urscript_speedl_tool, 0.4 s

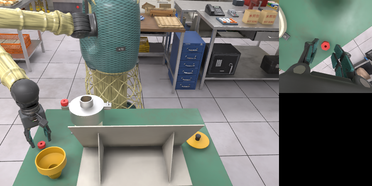R -376 674 623, -1 100 1, -81 0 -59, 50. Camera 728, 3 57 82, 100 -5 0

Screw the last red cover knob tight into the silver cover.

speedl(in_tool([0.000, -0.002, 0.049, 0.00, 0.00, 0.00]), a=5)
rq_move(142)
